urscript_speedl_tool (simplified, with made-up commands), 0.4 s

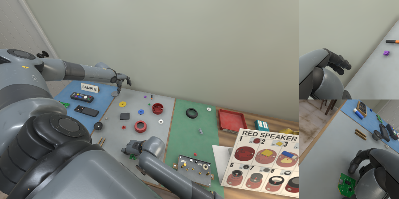R -83 695 222, 0 100 0, -89 0 45, 29, tips 17 15 108, 27 77 109, 6 44 75, -13 40 67. L -179 586 642, 0 100 0, -57 0 -82, 89, tips 17 6 124, 28 -100 125, 6 -100 124, -13 -40 66. Base. Camera 1516, 0 74 67, 100 0 0

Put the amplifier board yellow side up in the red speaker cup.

right: speedl(in_tool([0.000, 0.000, 0.000, 0.00, 0.00, 0.00]), a=5)
right: rq_move(203)
right: set_thumb([0.000, 0.008, -0.001])
right: set_index([-0.003, -0.013, 0.000])
right: set_middle([0.000, 0.000, 0.000])
right: set_ring([0.000, 0.000, 0.000])
left: speedl(in_tool([0.000, 0.000, 0.000, 0.00, 0.00, 0.00]), a=5)
left: rq_move(17)
left: set_thumb([0.000, 0.000, 0.000])
left: set_index([0.000, 0.000, 0.000])
left: set_middle([0.000, 0.000, 0.000])
left: set_ring([0.000, 0.000, 0.000])
set_base([0.000, 0.000, 0.000])
